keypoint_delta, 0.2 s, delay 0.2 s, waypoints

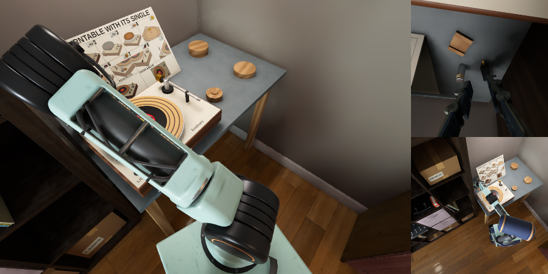R -523 571 545, -44 85 28, -31 15 -94, 30. Base. Head -29 53. Camera 1441, 0 80 60, 100 0 0

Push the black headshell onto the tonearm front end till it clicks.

R494510507494509476491495476 B500499500
